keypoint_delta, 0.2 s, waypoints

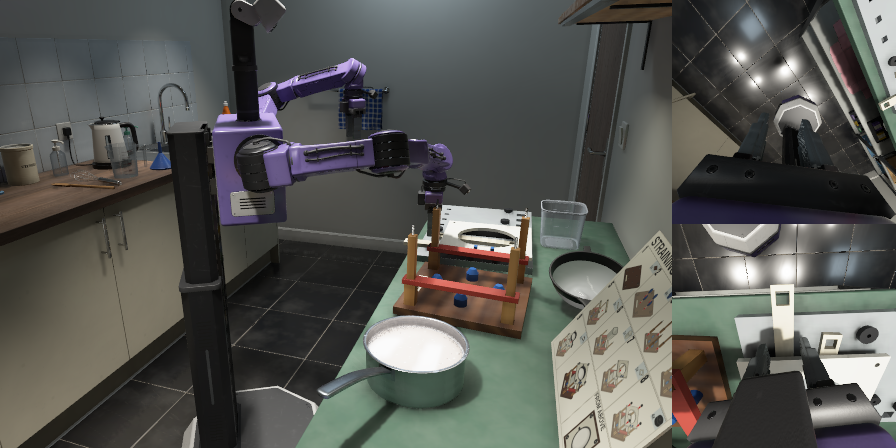R 277 504 1402, -1 100 0, 20 0 98, 44. L 57 276 1772, 0 100 0, 40 1 -92, 42. Base. Camera 578, -1 32 95, 100 2 0

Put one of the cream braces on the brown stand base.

R504500498491500504509500499 L499500501501500498501500498 B500500500
